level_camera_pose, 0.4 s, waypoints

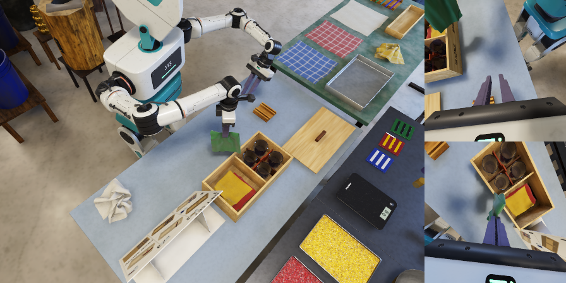R 89 967 663, 0 100 -7, 2 -7 -100, 3. L 207 1051 963, -38 87 -32, -65 0 76, 22. Base. Camera 1211, 3 84 54, 100 -4 0
R522742416500600493502493400003 L552763491462587468435500576022 B500500500

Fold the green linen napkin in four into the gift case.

R526740407502599490520489403000 L552763490
